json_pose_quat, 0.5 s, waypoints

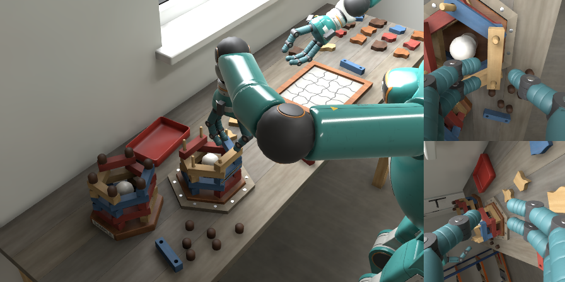R 489 -165 197, 56 66 -51, -33 -39 -86, 28, tips 0 -23 146, 12 22 147, -12 22 147. L 474 241 173, 1 1 -100, -98 18 0, 29, tips 0 24 145, 12 -22 147, -12 -22 146. Base. Camera 81 1032 924, 37 -67 -65, -88 -48 0
{"right": {"position": [0.489, -0.165, 0.197], "rotation": [0.464, -0.816, 0.299, -0.170], "gripper": 0.028, "thumb": [0.000, -0.023, 0.146], "index": [0.012, 0.022, 0.147], "middle": [-0.012, 0.022, 0.147]}, "left": {"position": [0.474, 0.241, 0.173], "rotation": [0.007, -0.641, 0.768, 0.003], "gripper": 0.029, "thumb": [0.000, 0.024, 0.145], "index": [0.012, -0.022, 0.147], "middle": [-0.012, -0.022, 0.146]}, "base": [0.000, 0.000, 0.000]}

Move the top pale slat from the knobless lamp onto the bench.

{"right": {"position": [0.489, -0.166, 0.197], "thumb": [0.000, -0.023, 0.145]}, "left": {"position": [0.472, 0.242, 0.143], "rotation": [0.006, -0.642, 0.766, 0.003], "gripper": 0.028, "thumb": [0.000, 0.022, 0.145], "index": [0.012, -0.021, 0.147], "middle": [-0.012, -0.021, 0.146]}}
